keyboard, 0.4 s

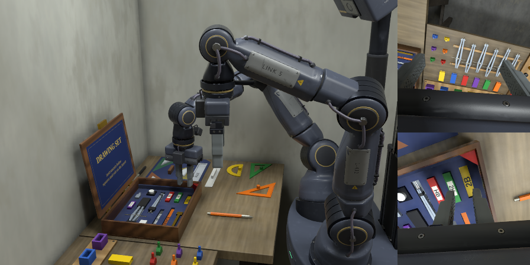R -60 623 1320, 0 100 0, 90 0 -43, 25. L 33 351 891, 0 100 0, -8 0 -100, 110. Base. Camera 695, -1 33 94, 100 3 0

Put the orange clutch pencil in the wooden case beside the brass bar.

R> d52 f4 s36 e31
